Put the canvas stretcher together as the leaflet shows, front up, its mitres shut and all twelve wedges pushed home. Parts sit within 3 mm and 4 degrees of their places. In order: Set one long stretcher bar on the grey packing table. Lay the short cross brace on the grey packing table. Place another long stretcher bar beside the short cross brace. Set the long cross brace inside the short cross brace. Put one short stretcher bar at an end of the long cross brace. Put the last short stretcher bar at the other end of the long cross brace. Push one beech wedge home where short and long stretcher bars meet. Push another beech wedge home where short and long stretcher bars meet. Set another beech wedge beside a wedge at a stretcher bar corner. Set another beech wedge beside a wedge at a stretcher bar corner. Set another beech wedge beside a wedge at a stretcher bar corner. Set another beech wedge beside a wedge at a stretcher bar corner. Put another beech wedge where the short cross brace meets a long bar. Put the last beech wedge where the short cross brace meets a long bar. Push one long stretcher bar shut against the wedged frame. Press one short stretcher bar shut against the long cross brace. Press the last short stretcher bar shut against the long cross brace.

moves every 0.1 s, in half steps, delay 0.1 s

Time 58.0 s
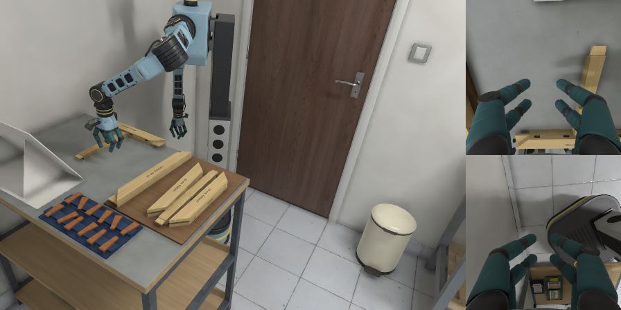C533 R433771718500600500582500443020t519482631i519518631m481518631r481482631e433643738 L393681527499600501414499552038t519527631i519473631m481473631r481527630e457583520

L602488413500502500500
L604492413498502500500
L604494411
L604498413498502500500e560480521
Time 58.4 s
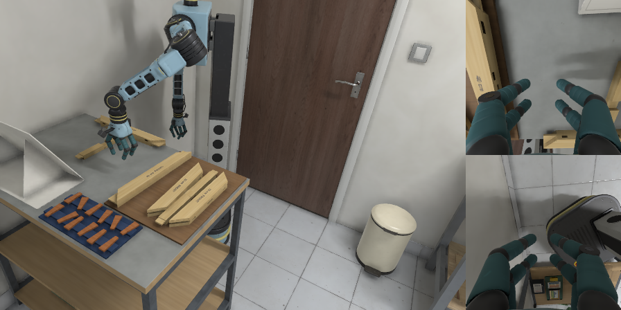C533 R433771718500600500582500443020t519482631i519518631m481518631r481482631e433642738 L410679513499600501415499553038t519527631i519473631m481473631r481527630e470578523

L602502413e552486520
L598512414e542496517
L591520421498502500500e529504511
L564518447
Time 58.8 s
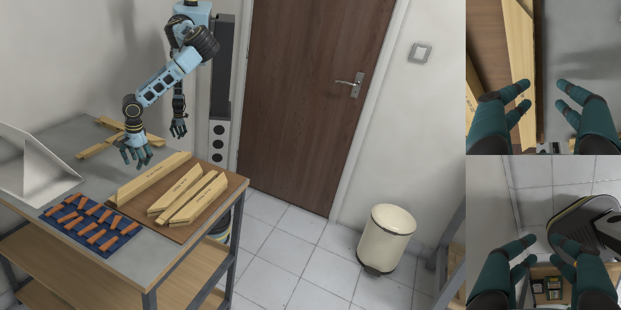C533 R433771718500600500582500443020t519482631i519518631m481518631r481482631e433642738 L424681500499600501416499554038t519527631i519473631m481473631r481527630e477576525

L535510472
L513502491
hold
hold
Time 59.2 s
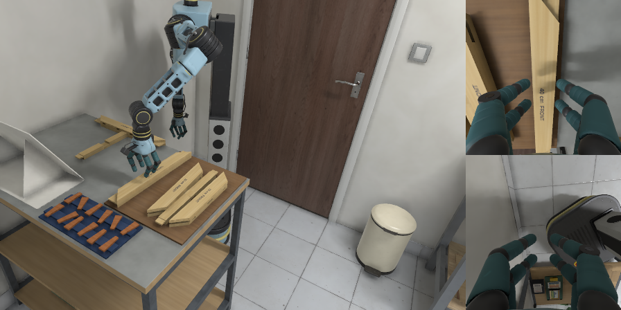C533 R433771718500600500582500443020t519482631i519518631m481518631r481482631e433642738 L431683495499600500416499554038t519527631i519473631m481473631r481527630e479577526

hold
hold
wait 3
L500508504500500498500t500509500i500492500m500492500r500508500
L499516506
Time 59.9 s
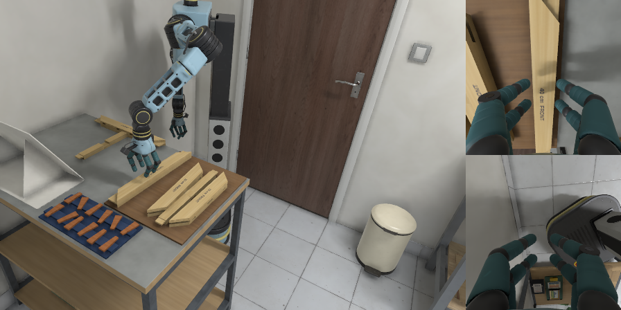C533 R433771718500600500582500443020t519482631i519518631m481518631r481482631e433642738 L431683495499600500416500554040t519528631i519472631m481472631r481528631e479577526

L500516504t500507500
L500512504
L502524502
L502540502
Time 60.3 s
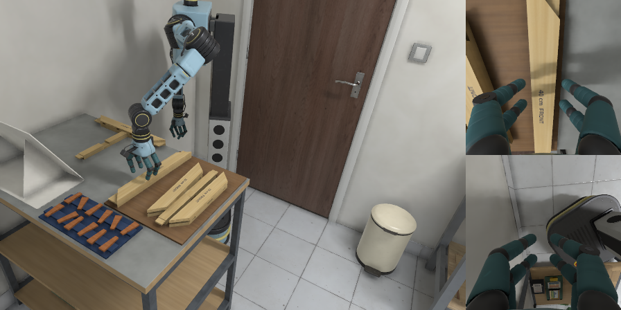C533 R433771718500600500582500443020t519482631i519518631m481518631r481482631e433642738 L430686496500600500416500554054t519535631i519465630m481465631r481535630e477578525

L500548502
L500544500500498500500
L500528502
L502514502
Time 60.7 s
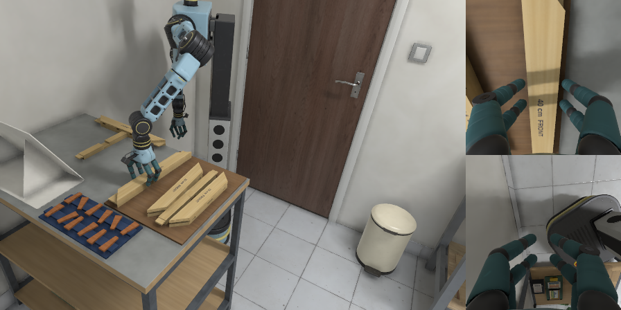C533 R433771718500600500582500443020t519482631i519518631m481518631r481482631e433642738 L430693496500600500416500554054t519535631i519465630m481465631r481535630e472581523

hold
hold
hold
Lt500495500i500505500m500505500r500495500
hold
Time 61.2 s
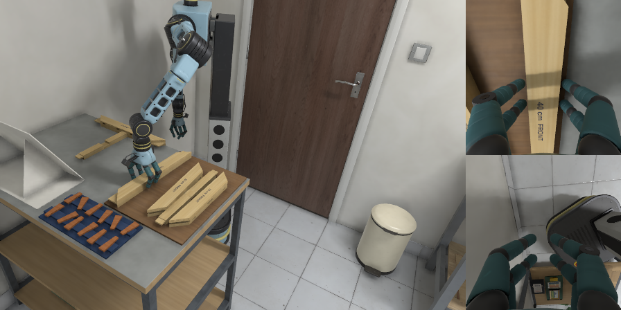C533 R433771718500600500582500443020t519482631i519518631m481518631r481482631e433642738 L430694496500600500415500553054t519535631i519465630m481465631r481535630e472581523

Lt500495500
Lt500495500i500505500m500505500r500495500
Lt500495500m500504500
Lt500499500i500504500m500504500r500496500
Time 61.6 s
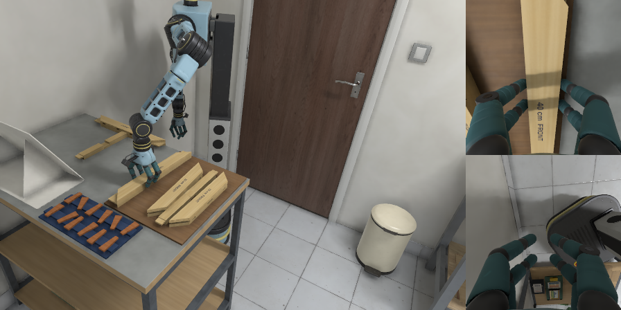C533 R433771718500600500582500443020t519482631i519518631m481518631r481482631e433642738 L430694496500600500416500553042t519529631i519471631m481471631r481529631e472581523

Lt500494499i500509499m500509499r500491499
Lt500482494i500527491m500528491r500473491
Lt500471488i500542480m500542480r500459480
Lt500471488i500542479m500542479r500459479
Lt500474490i500539481m500540481r500462482
Lt500477491i500537483m500537483r500465484
Lt500478493i500535485m500536485r500467486
Lt500479493i500534486m500534486r500468487
L500496502
L500480502t500480494i500533487m500533487r500469488
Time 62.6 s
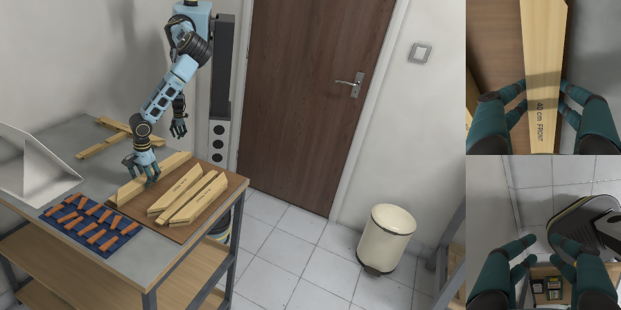C533 R433771718500600500582500443020t519482631i519518631m481518631r481482631e433642738 L430694496500600500416500554038t519527630i519472631m481472631r481527630e472581523

L500462504500502500500
L490444517500508500500e535480514
L478436538500516500500r500470488
L457442564500528500500i500532487
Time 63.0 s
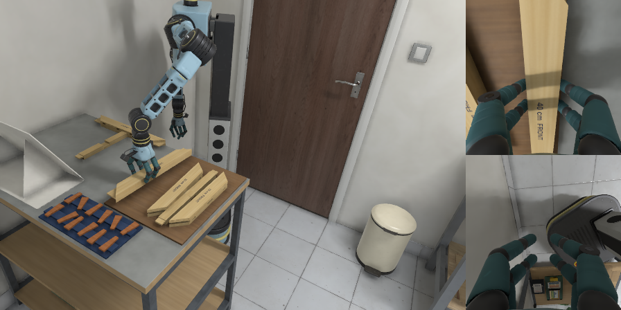C533 R433771718500600500582500443020t519482631i519518631m481518631r481482631e433642738 L429687498500600500418500557039t519527630i519472631m481472631r481527630e476578525

L443456582500540500500m500532487
L432466593502546500500t500481494
L425472594502548500500e477502491
L424476592502550500500e469512489
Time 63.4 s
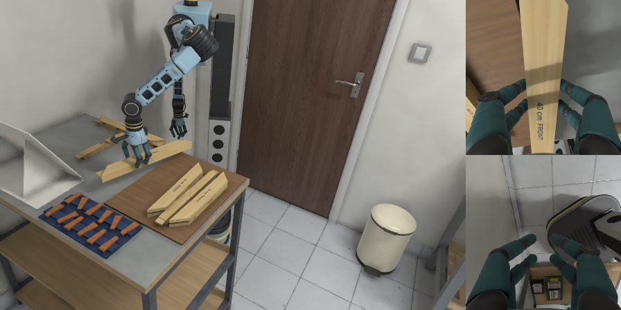C533 R433771718500600500582500443020t519482631i519518631m481518631r481482631e433642738 L418680511500600500433500574039t519527630i519472631m481472631r481527630e475576525

L420478588502550500500e457520485
L419482582502550500500
L415484575502548500500
L412488565500548500500
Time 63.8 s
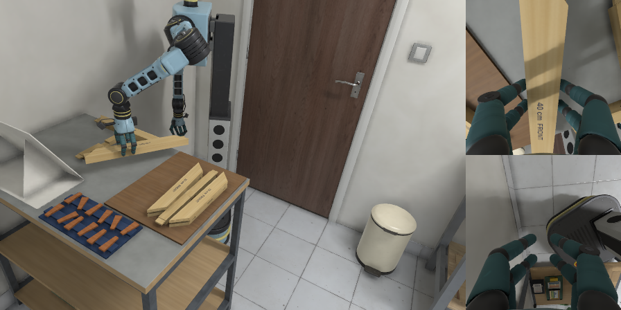C533 R433771718500600500582500443020t519482631i519518631m481518631r481482631e433643738 L407678523500600500454500589039t519527630i519472631m481472631r481527630e470578523

L409490557500550500500
L404492546500550500500
L401494538502550500500
L398498529502548500500
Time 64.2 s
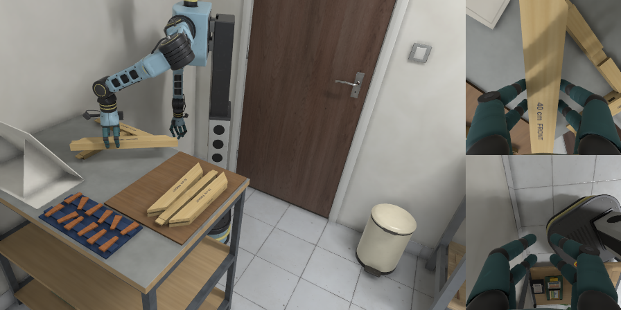C533 R433771718500600500582500443020t519482631i519518631m481518631r481482631e433643738 L389677532501600500484500599039t519527630i519472631m481472631r481527630e454584520

L395502521500548500500
L390506512500548502500
L389510504500550502500e402528517
L386512496500550502500e394528527
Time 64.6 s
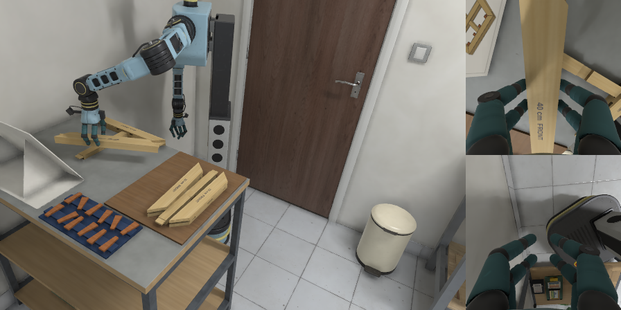C533 R433771718500600500582500443020t519482631i519518631m481518631r481482631e433642738 L371678535501600501511499599039t519527630i519472631m481472631r481527630e439590521

L384514489500550502500e394526535
L381516485500548502500
L383520481498546502500
L401536483498540502500
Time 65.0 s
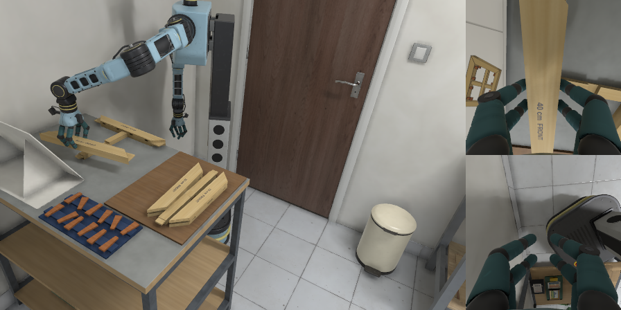C533 R433771718500600500582500443020t519482631i519518631m481518631r481482631e433642738 L352681532501600502538498592039t519527630i519472631m481472631r481527630e421595528

L427554486498530502500
L459564491498518502500
L483558494
L498538498
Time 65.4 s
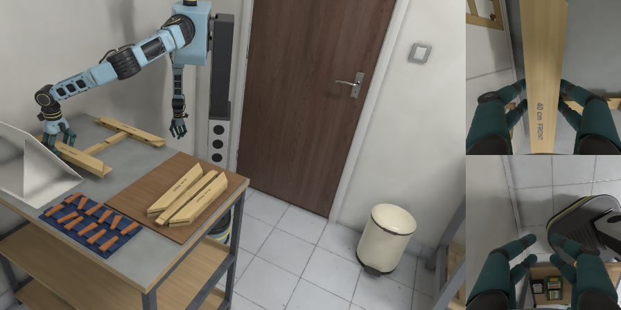C533 R433771718500600500582500443020t519482631i519518631m481518631r481482631e434642738 L342691530501600501551498586039t519527630i519472631m481472631r481527630e410602536

L502518498
hold
hold
hold
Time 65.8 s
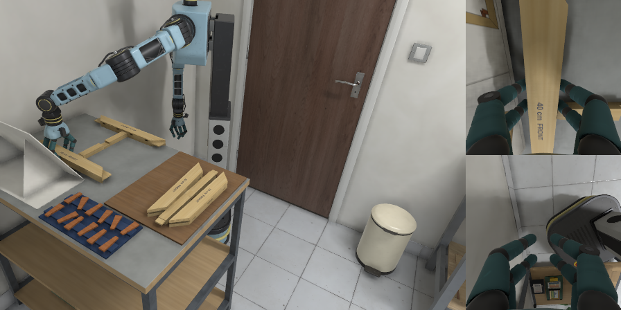C533 R433771718500600500582500443020t519482631i519518631m481518631r481482631e434642738 L342694530501600501551499586039t519527630i519472631m481472631r481527630e409603537

hold
hold
L504496500
hold
L504496500
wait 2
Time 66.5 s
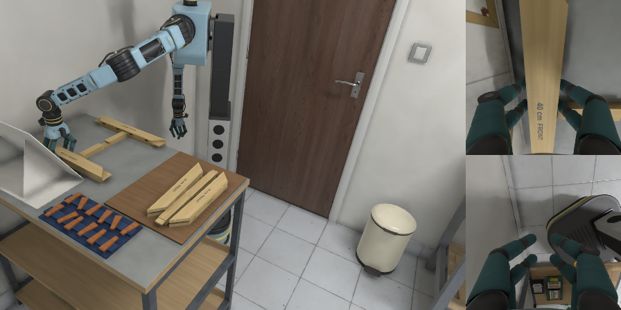C533 R433771718500600500582500443020t519482631i519518631m481518631r481482631e434642738 L342694530500600501551499586039t519527630i519472631m481472631r481527630e409603537

L504506502498500498500
L504514504496500498500
L504514504
L504506504496500498500
L509500511
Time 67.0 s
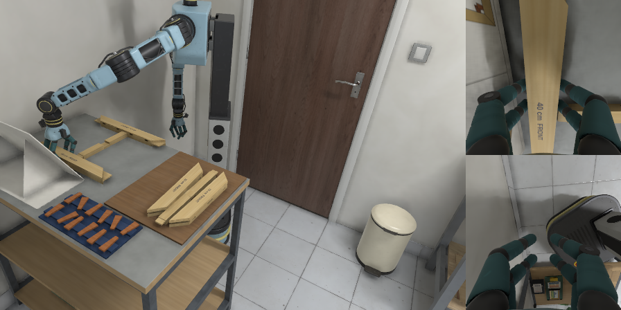C533 R433771718500600500582500443020t519482631i519518631m481518631r481482631e434642738 L342695530501600500551500586039t519527630i519472631m481472631r481527630e409604538

L512498517
L516498522
L516498524
L514498522
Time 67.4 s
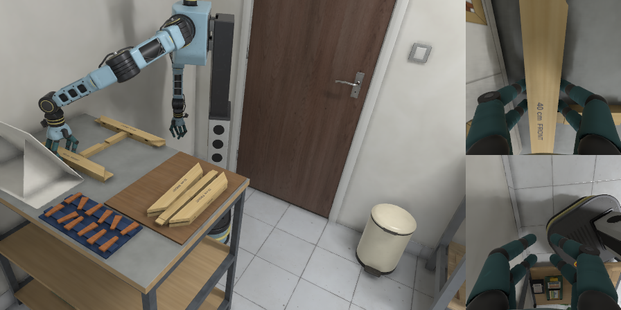C533 R433771718500600500582500443020t519482631i519518631m481518631r481482631e434642738 L343696532502600498551500586039t519527630i519472631m481472631r481527630e409603537

L512498519
L508498515
hold
hold
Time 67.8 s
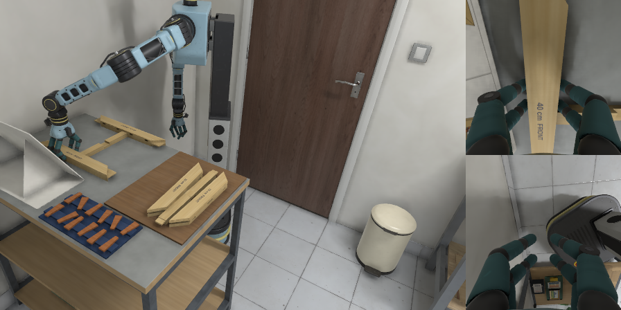C533 R433771718500600500582500443020t519482631i519518631m481518631r481482631e434642738 L345696535502600498551501586039t519527630i519472631m481472631r481527630e411603536

hold
Lt500486496i500525491m500526491r500477492
Lt500495499i500509498m500509498r500492498
Lt500501500i500499500m500499500r500501500
Lt500503500i500497500m500497500r500503500
Lt500505500i500495500m500495500r500505500
Lt500507500i500494500m500495500r500507500
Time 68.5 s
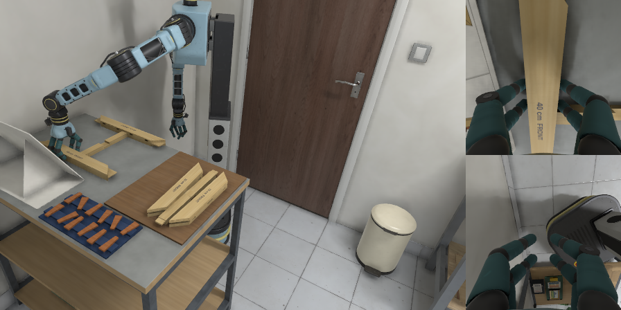C533 R433771718500600500582500443020t519482631i519518631m481518631r481482631e434642738 L345696535502600498551500586044t519529630i519469631m481469631r481529630e411603536

Lt500505501m500495500
Li500498500m500498500
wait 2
L502496500
L502480500
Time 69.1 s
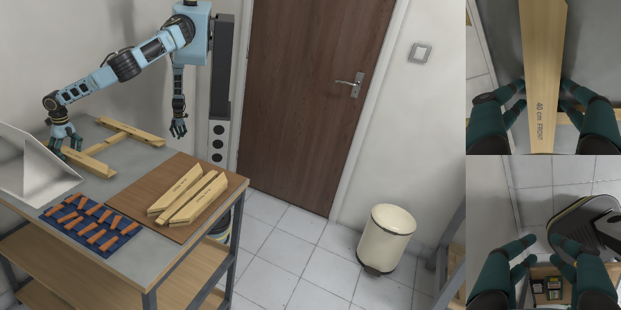C533 R433771718500600500582500443020t519482631i519518631m481518631r481482631e434642738 L345696536502600499551500586054t519535631i519465631m481465631r481535630e411603536

L502460500
L502436500
L502426500
L504442500
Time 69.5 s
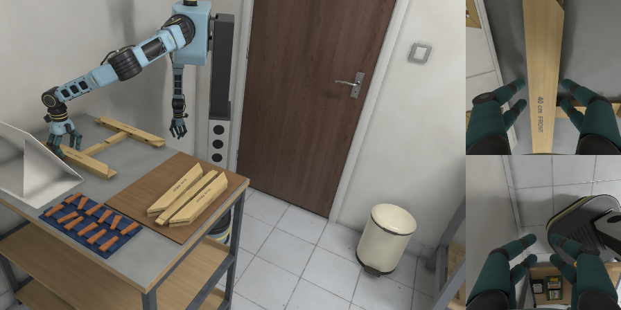C533 R433771718500600500582500443020t519482631i519518631m481518631r481482631e434642738 L345691535502600498551500586054t519535631i519465631m481465631r481535630e412600534

hold
L502488502
hold
hold
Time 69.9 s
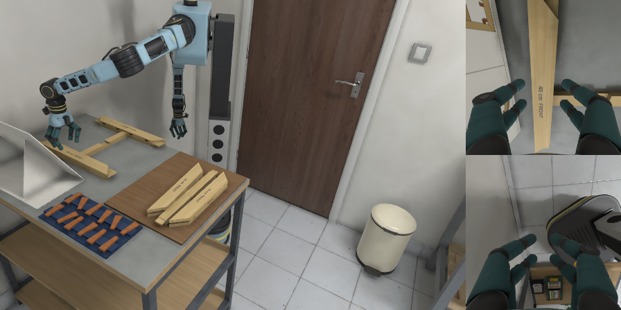C533 R433771718500600500582500443020t519482631i519518631m481518631r481482631e434642738 L345684535502600498551500586054t519535631i519465631m481465631r481535630e414597532

hold
B499499505
B496494518
B492488536
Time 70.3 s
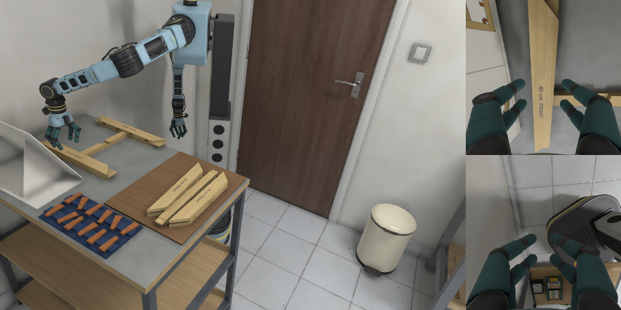C533 R432771718500600500583500444020t519482631i519518631m481518631r481482631e432642738 L346684534502600499550500587054t519535631i519465631m481465631r481535630e417597532

B489483551
B487481559
B486480560
B488482553
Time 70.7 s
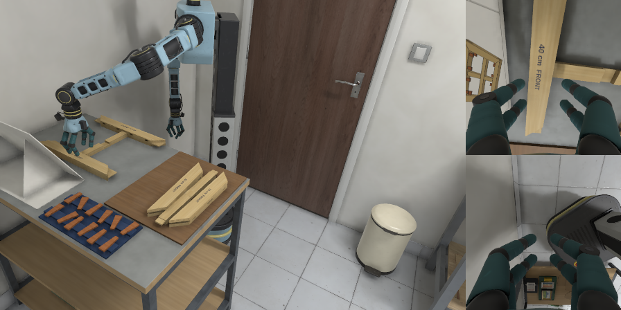C533 R428771719500600500589500455020t519482631i519518631m481518631r481482631e426642738 L366684526502600499538500592054t519535631i519465631m481465631r481535630e435597532

B491487540
B495493522
hold
hold
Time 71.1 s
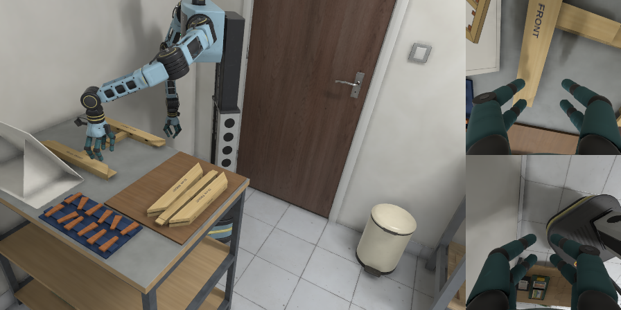C533 R423771719500600500594500466020t519482631i519518631m481518631r481482631e419642738 L386684520502600499526500596054t519535631i519465631m481465631r481535630e453598535

hold
hold
hold
L539490492500486500500
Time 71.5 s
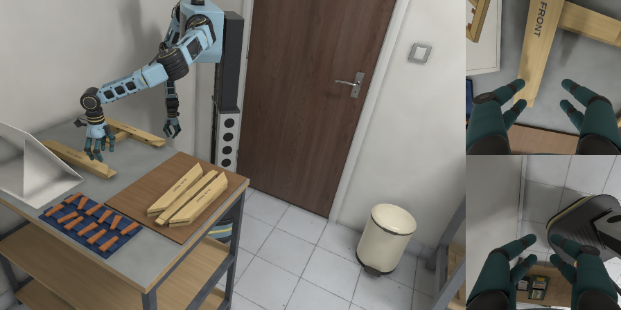C533 R423771719500600500594500466020t519482631i519518631m481518631r481482631e419642738 L386684520503600499527500596054t519535631i519465631m481465631r481535630e453597535

L575486478500470500500
L604484467500458500500
L615486464500454502500
L617490464500454502500
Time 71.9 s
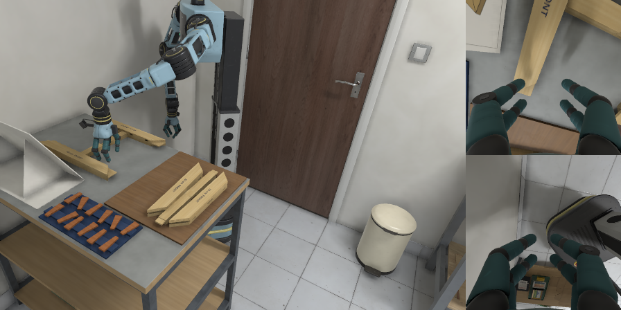C533 R423771719500600500594500466020t519482631i519518631m481518631r481482631e419642738 L394682517502600499514500599054t519535631i519465631m481465631r481535630e461595532

L617492464502454500500
L617494464502454500500
L617494464502452500500
L617496464500452500500
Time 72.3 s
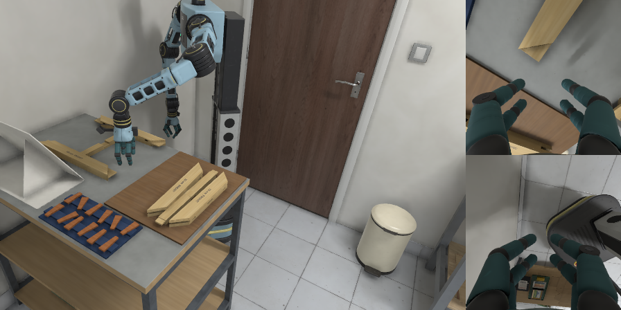C533 R423771719500600500594500466020t519482631i519518631m481518631r481482631e419642738 L416681510501600500485500599054t519535631i519465631m481465631r481535630e481589530

L617496464500454500500
L617496464500454500500
L616498466500454500500
L616498466500454500500
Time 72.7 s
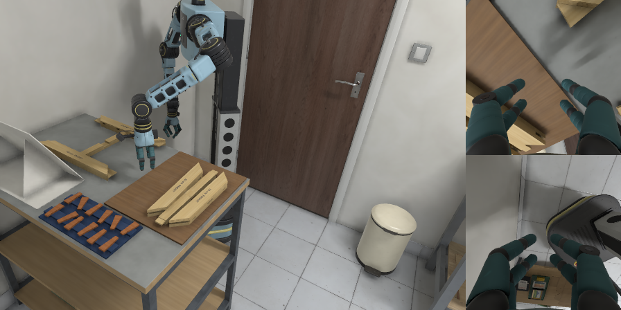C533 R424771719500600500594500466020t519482631i519518631m481518631r481482631e419642738 L432681505501600500462500593054t519535631i519465631m481465631r481535630e491585532

L617500464500454500500e560478521
L617500464500454500500
L617502464500452500500
L616504466500454500500
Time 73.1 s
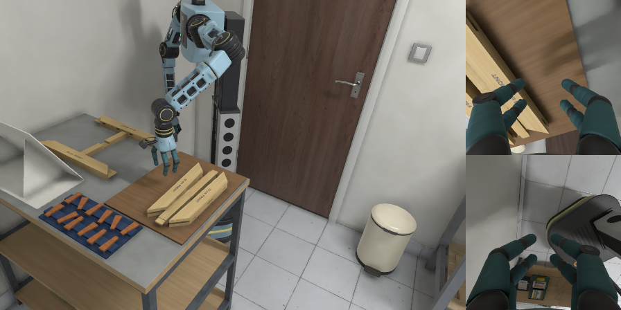C533 R423771719500600500594500466020t519482631i519518631m481518631r481482631e419642738 L453681498500600501437500578054t519535631i519465631m481465631r481535630e503580536

L616506466498454500500
L614508466498454500500
L608512468498456500500
L577508476500468500500
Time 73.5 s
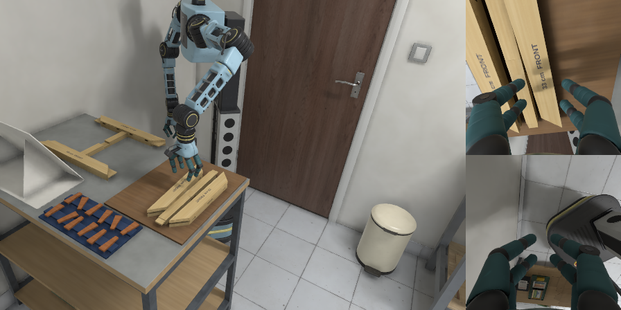C533 R424771719500600500594500466020t519482631i519518631m481518631r481482631e419642738 L470682493500600500421500561054t519535631i519465631m481465631r481535630e507578539

L541504488
hold
hold
hold
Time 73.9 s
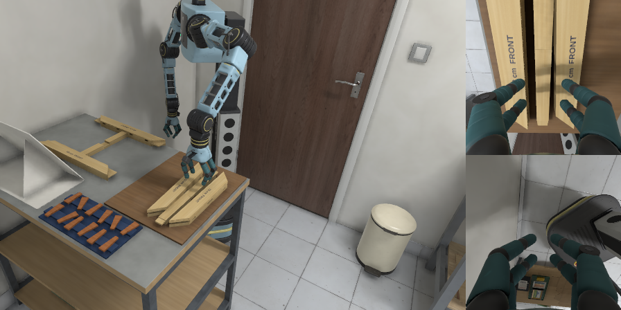C533 R424771719500600500594500466020t519482631i519518631m481518631r481482631e419642738 L480684490499600501413499549054t519535631i519465631m481465631r481535630e509577539

hold
hold
hold
L500500502
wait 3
L473492493507498513500t500495500i500505500m500505500r500495500
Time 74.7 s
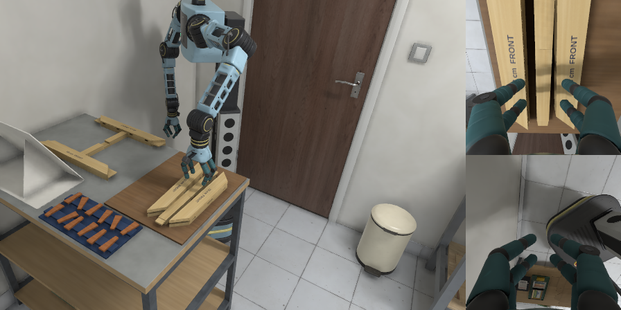C533 R424771719500600500594500466020t519482631i519518631m481518631r481482631e419642738 L480684490500600500413500549054t519535631i519465631m481465631r481535630e508578539

L447488484513494526500
L426488478518492538500t500495500m500505500e481540486
Re498502502 L422496475520490540500t500496500i500505500m500505500r500495500e471544485
L441508484515494530500i500505500m500505500r500495500
